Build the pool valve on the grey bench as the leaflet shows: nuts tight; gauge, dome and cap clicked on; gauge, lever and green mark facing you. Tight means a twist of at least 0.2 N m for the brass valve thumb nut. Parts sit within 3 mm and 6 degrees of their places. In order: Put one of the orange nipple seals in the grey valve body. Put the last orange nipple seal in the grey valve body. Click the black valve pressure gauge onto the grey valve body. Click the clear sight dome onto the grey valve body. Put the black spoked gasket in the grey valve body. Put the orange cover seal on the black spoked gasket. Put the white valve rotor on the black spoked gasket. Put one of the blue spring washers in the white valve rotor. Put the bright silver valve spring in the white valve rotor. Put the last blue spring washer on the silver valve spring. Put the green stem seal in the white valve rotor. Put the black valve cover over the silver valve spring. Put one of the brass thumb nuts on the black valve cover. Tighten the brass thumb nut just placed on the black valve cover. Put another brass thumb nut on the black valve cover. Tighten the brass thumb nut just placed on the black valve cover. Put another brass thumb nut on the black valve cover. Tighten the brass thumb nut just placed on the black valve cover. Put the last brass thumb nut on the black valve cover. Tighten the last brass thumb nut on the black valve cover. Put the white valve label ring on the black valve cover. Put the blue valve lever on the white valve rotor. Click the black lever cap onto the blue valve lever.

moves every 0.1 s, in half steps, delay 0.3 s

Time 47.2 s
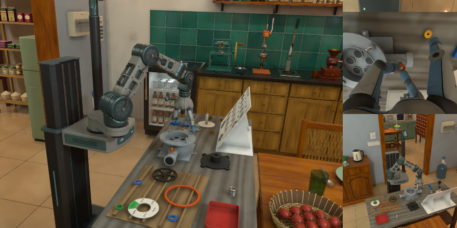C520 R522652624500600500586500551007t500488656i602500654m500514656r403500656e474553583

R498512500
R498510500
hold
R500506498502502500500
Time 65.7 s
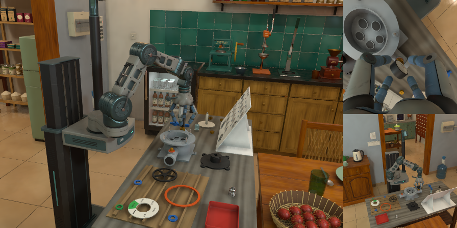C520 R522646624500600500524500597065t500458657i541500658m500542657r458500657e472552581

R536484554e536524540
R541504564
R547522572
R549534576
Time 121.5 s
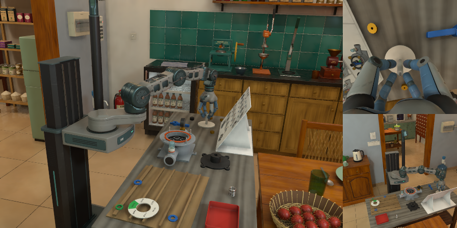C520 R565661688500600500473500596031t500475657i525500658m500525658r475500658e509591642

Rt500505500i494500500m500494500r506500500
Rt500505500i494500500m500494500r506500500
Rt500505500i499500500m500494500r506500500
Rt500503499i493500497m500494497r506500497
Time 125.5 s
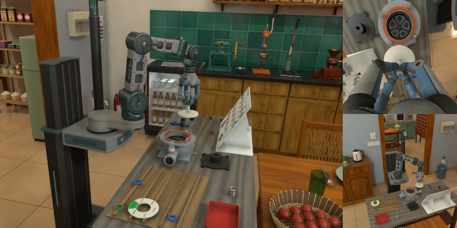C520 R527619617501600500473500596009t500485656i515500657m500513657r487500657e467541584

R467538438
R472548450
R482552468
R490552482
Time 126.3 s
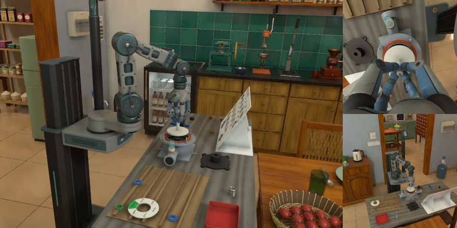C520 R514634594500600500472499596009t500485656i515500657m500513657r487500657e453540569

hold
hold
hold
R500504502
R500510502
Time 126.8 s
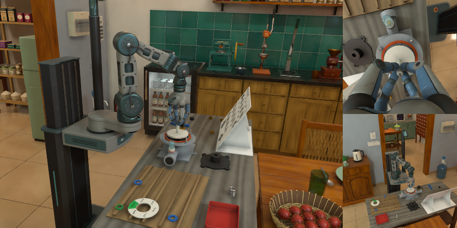C520 R514637593500600500472500596009t500485656i515500657m500513657r487500657e454540570

R500514502
R500516500
R500520500
R500524500
R500522500
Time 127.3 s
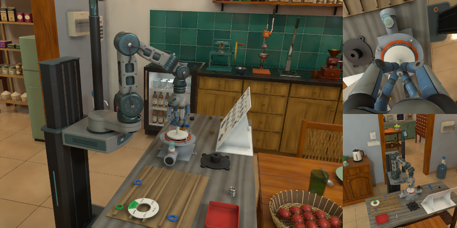C520 R514639594500600500472500596009t500485656i515500657m500513657r487500657e455540570

R500516500t500516491i471500480m501471480
hold
hold
Ri471500481m501471480
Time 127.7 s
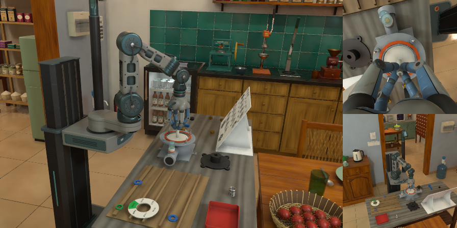C520 R514644594500600500472500596009t500485656i515500657m500513657r487500657e458540571

Rm501471480
Rm501471480
R500502500t500508496i485500492m501485491r515500492
Rt500501500i500500499m500501500r501500500
Rt500498500i502500500m500502500r498500500
Rt500496500i504500500m500504500r496500500
Rt500489500i511500500m500512500r488500500
Rt500485500i514500499m500516499r484500499
Rt500491501i510500500m500511500r489500500
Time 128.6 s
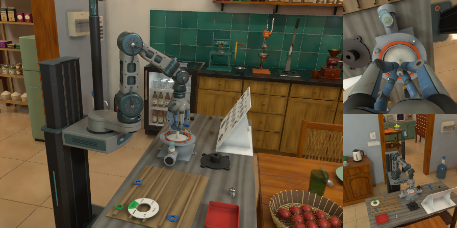C520 R514645594500600500473500596013t500484657i516500658m500515658r485500658e458540572

Ri504500500m500505500r495500500
hold
Rt500501500
hold
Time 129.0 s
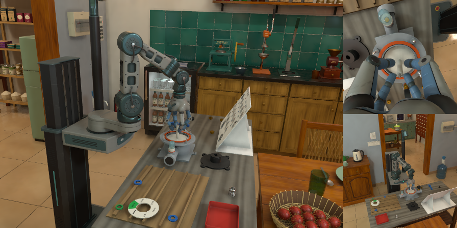C520 R514645594500600500472500596040t500470657i529500657m500529657r471500657e458540572

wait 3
R500484500t500497500i504500500m500503500r497500500
R498466498500502500500
R492456488500508500500t500497500
R488454476500514500500
R480462462500518500500
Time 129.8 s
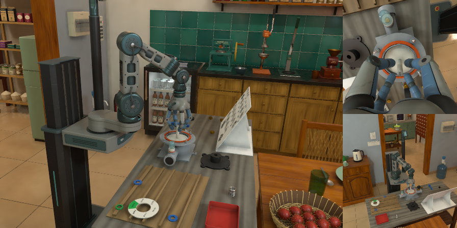C520 R514643594500600500473500596041t500470658i530500657m500530658r470500658e457540571

R472476448500522500500
R463492430500530500500
R457506416498536502500
R453518408498542502500e452504470
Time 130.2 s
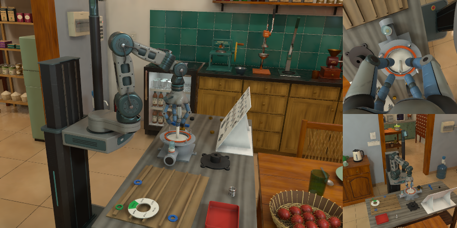C520 R511634588500600500483500599045t500468658i532500657m500532658r468500658e449541567

R451528408500548502500e458500462
R451534408500552500500e462496462
R451536408500552500500e468494468
R453538410498552500500e476494472
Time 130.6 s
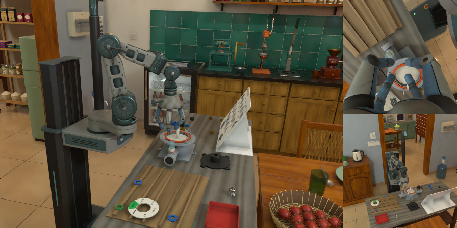C520 R502636570500600500511500599045t500468658i532500657m500532658r468500658e437542562

R451540410498552500500e482494474
R451540410500552500500e486496474
R453538410500550500500e490498472
R453540410498548500500e494502470
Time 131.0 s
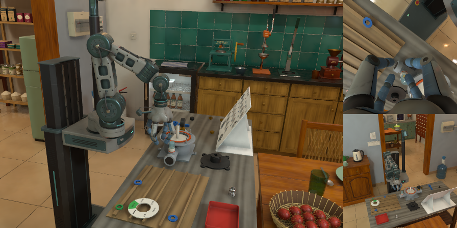C520 R491644550500600500548500588045t500468658i532500657m500532658r468500658e431541554

R453542412498544500500e498506466
R455542418500538500500e500510466
R459540424500532498500
R467534436498522498500
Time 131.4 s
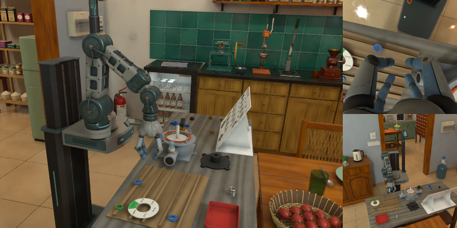C520 R482652533499600500574500568045t500468658i532500657m500532658r468500658e429540548

R476530452498514500500
R486524470498508500500
R492516486
R496508496
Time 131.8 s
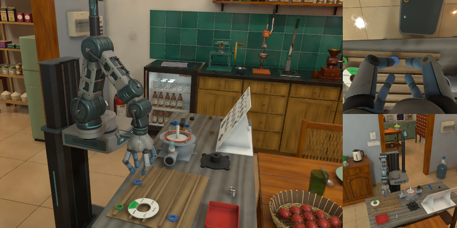C520 R473661516500600500588500548045t500468658i532500657m500532658r468500658e430543541

hold
hold
hold
hold
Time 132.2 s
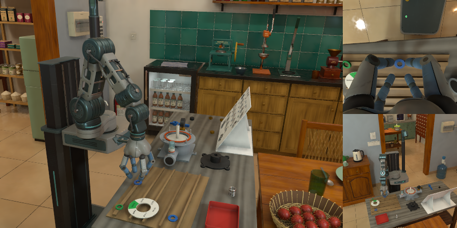C520 R471664513500600500589500545045t500468658i532500657m500532658r468500658e432544538

R500512500
R502524498
R502534498
R502536500
R500530500
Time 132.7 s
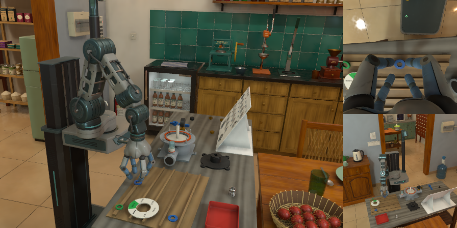C520 R471666513500600500589500546045t500468658i532500657m500532658r468500658e433544538

R500518500
R500508500
hold
R500500500502500500500
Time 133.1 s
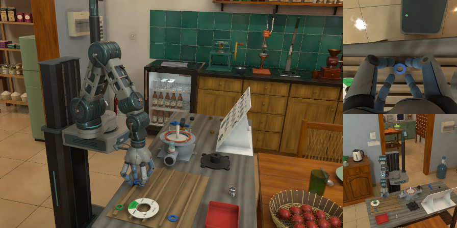C520 R472673513500600500589500546045t500468658i532500657m500532658r468500658e439547535

hold
hold
hold
Rt500505500i495500500m500495500r506500500
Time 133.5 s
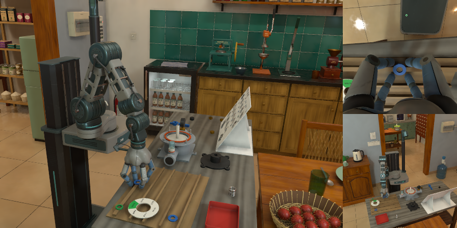C520 R472673513500600500589500546045t500468658i532500657m500532658r468500658e439547534

hold
Rt500505500i495500500m500495500
Rt500505500i495500500m500495500r505500500
Rt500504500i495500500m500495500
Rt500504499i494500498m500494498r506500498
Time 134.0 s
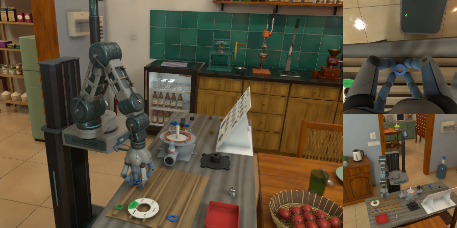C520 R472673513500600501589500546037t500472658i529500657m500528658r473500658e439547534

Rt500508496i487500494m500487494r514500494
Rt500512494i482500491m500481490r520500490
R500494500t500510495i485500493m500484492r517500492
R500480500t500511495i483500492m500483492r518500491
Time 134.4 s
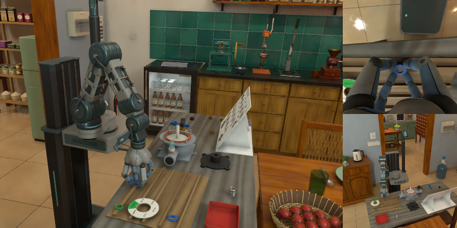C520 R472673513500600501589500546030t500476658i525500657m500524658r476500658e439547534

R498466500t500512495i482500491m500481491r519500490
R498456500i481500491r520500490
R500462500
Rm500481490
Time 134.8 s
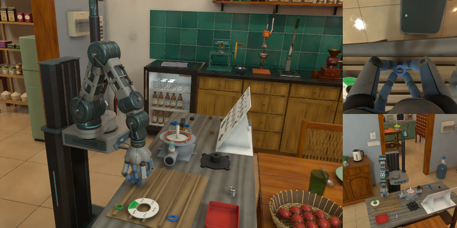C520 R472670513500600500589500546027t500477656i524500657m500523657r477500657e438546535

R500496500
R500500500
hold
R500498502
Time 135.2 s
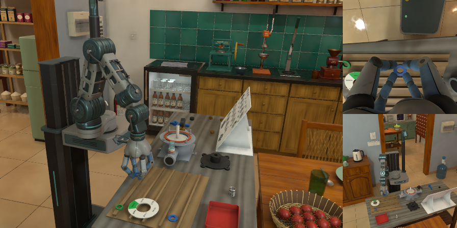C520 R472664513500600500589500546027t500477657i524500657m500523657r478500657e433544538

R502486502
R506470508
R516456526
R526448548500502500500
R535450570
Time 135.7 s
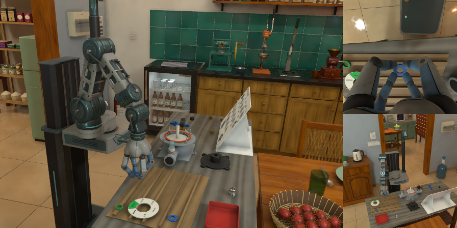C520 R472663513500600501589500546027t500477657i524500657m500523657r478500657e432544539

R543454582500502500500
R547460588
R549464590500502502500
R549468592
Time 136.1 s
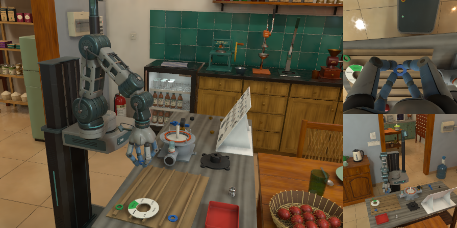C520 R477653522500600500589500545027t500477657i524500657m500523657r478500657e427541546

R549472594502502500500
R549474594502502500500
R549474592502502500500
R551474592502502500500
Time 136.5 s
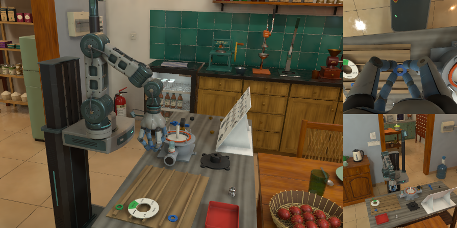C520 R487645541500600499590501543027t500477657i524500657m500523657r478500657e427540550

R549476594500502500500
R549478594500502500500
R551478594502502500500
R547482588502502500500
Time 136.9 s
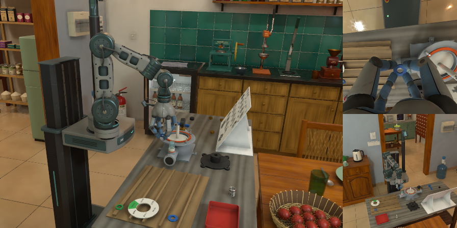C520 R498639561500600500591500542027t500477657i524500657m500523657r478500657e434540552

R543488582
R537496570
R530504554
R518512530500502498500
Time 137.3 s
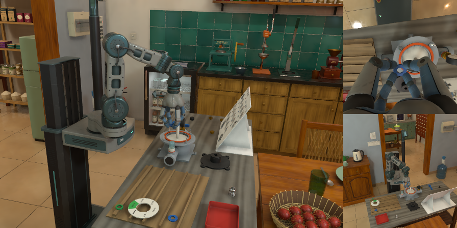C520 R508635581499600499592501540027t500477657i524500657m500523657r478500657e447540558

R508514512
R500510504
hold
hold
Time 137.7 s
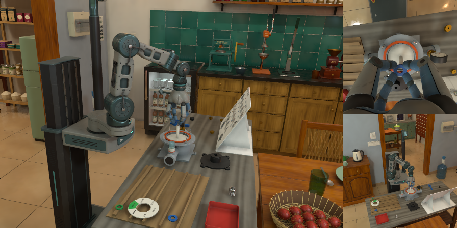C520 R514635593500600499592501539027t500477657i524500657m500523657r478500657e455541563

hold
hold
R502504500
R502510500502500502500
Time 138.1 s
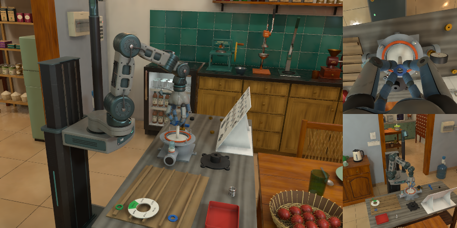C520 R514637593500600499592500539027t500477657i524500657m500523657r478500657e456541564

R500516500
R500520498
R500522498e508508498
R500524500
R498536498
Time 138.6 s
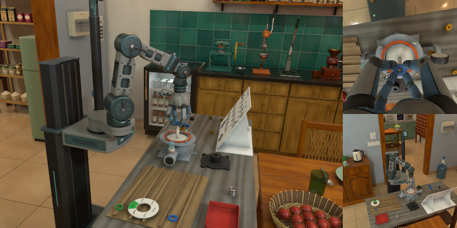C520 R515638593499600500592500539027t500477657i524500657m500523657r478500657e457541564

R502548500
R502552498
R498548498
R500536500500500498500
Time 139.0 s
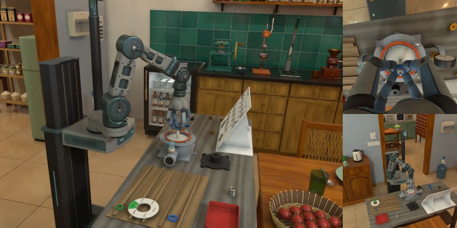C520 R514644593499600500592501539027t500477657i524500657m500523657r478500657e460543565

R500522500
hold
R500502500
hold
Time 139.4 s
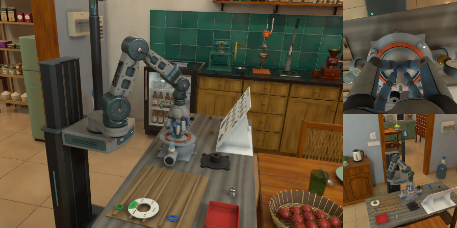C520 R515654593499600500592501539027t500477657i524500657m500523657r478500657e464545567

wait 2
Rt500506498i490500496m500490496r510500496
Rt500501500i501500500m500501500r501500500
Rt500498500i502500500m500502500r498500500
Rt500496500i504500500m500504500r496500500
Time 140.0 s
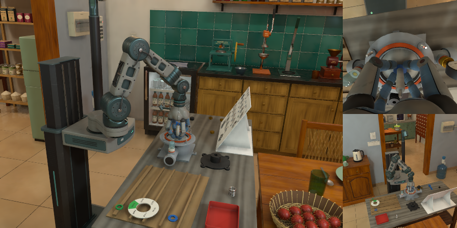C520 R515656593500600500592500539027t500477657i524500657m500523657r478500657e465545568

Rt500494500i505500500m500505500r493500500
Rt500494500i506500500m500506500r493500500
Ri503500500m500504500r495500500
Rr498500500
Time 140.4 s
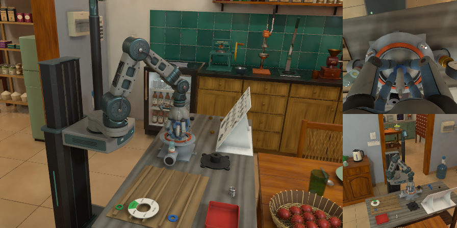C520 R515656593500600500592500539033t500474657i527500657m500526657r475500657e465545568

hold
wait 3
R500484500t500499500i502500500m500502500r498500500
R500464500
R500434498
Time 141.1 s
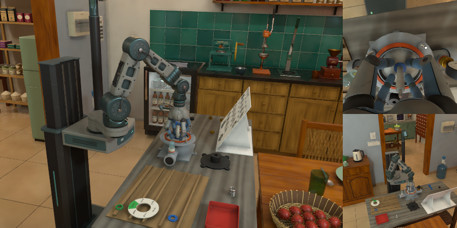C520 R515656593500600500592500539043t500469657i531500657m500531657r469500657e465545568

R500412500
R500404500
R502408496
R510426482
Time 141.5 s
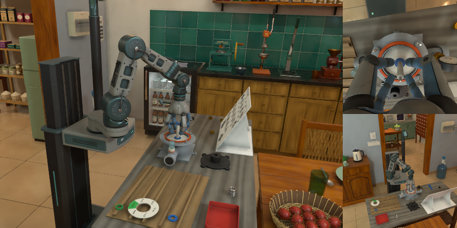C520 R515648593500600500592500539046t500468657i532500657m500533657r467500657e461543566

R520450466
R532482446
R543510428
R549526416
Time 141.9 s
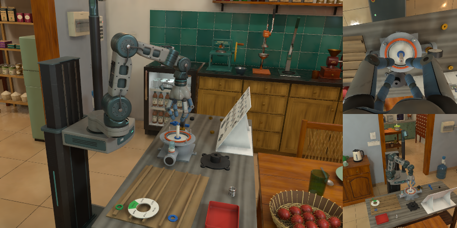C520 R516628591500600500592500539046t500468657i533500657m500533657r467500657e454541562

R551534412
R551536412
R551536410
R553536410
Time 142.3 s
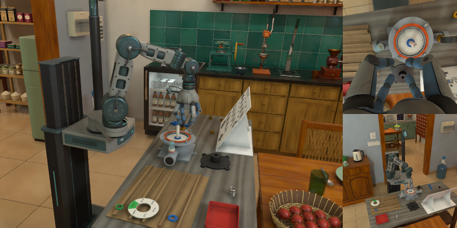C520 R525630575499600500592500539046t500468657i533500657m500533657r467500657e458542560

R553536412
R553536412
R551536410498498498500e550538464
R551536410
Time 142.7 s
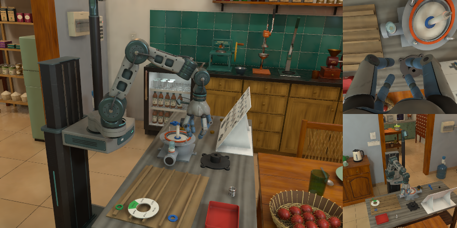C520 R535637558499600501592501539046t500468657i533500657m500533657r467500657e468546556

R551536410
R555536412
R555536412
R553536412
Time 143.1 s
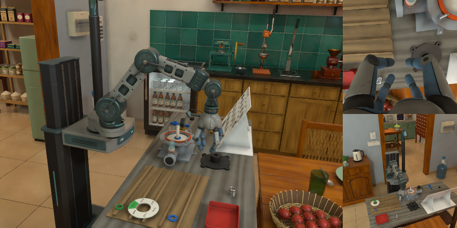C520 R547645537499600500592501540046t500468657i533500657m500533657r467500657e479554549

R553536412
R551536418
R547534424
R539532440
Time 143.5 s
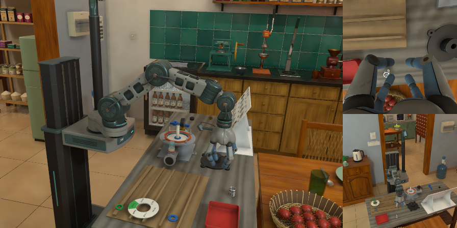C520 R558653518499600500592501540046t500468657i533500657m500533657r467500657e491565541

R528532456
R518528476
R510520490
R504510498
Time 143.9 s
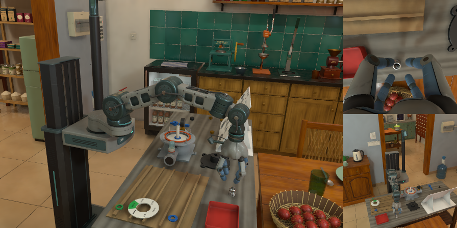C520 R566660503499600501592501540046t500468657i533500657m500533657r467500657e502580534

hold
hold
hold
hold
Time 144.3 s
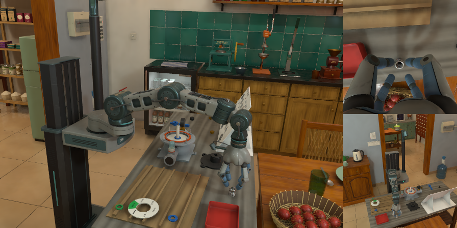C520 R568664501500600500592500540046t500468657i533500657m500533657r467500657e505586533

R500512500
R500524500
R500534500
R500538500
R500532500
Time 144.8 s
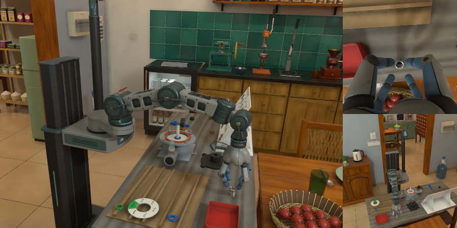C520 R568664501500600500592500540046t500468657i533500657m500533657r467500657e505586533

R502518500
R502508500
R500502500
hold
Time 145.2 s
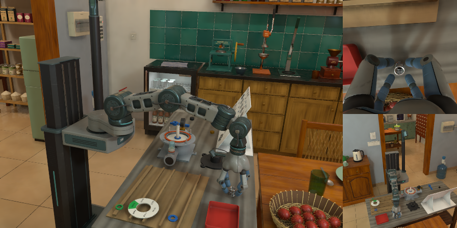C520 R568672501500600500592500540046t500468657i533500657m500533657r467500657e505589532

hold
hold
R500500498t500504500i496500500m500496500r505500500
hold
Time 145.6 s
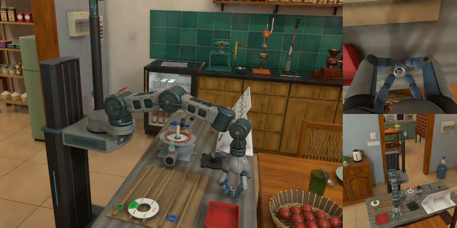C520 R568673501500600500592500540046t500468657i533500657m500533657r467500657e506589532

Rt500504500r505500500
R500500500t500504500i496500500m500496500r505500500
Rt500504500i496500500m500496500r505500500
Rt500504500r505500500
Rt500504500i496500500m500496500r505500500
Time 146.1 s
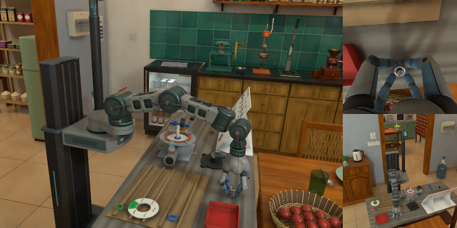C520 R568673501500600500592500540039t500472657i529500657m500529657r471500657e506590532

Rt500504500i496500500m500496500r505500500
Rt500504500i496500500r505500500
R500498500t500504500i496500500m500496500r505500500
R500486500t500501500i499500500m500499500r502500499
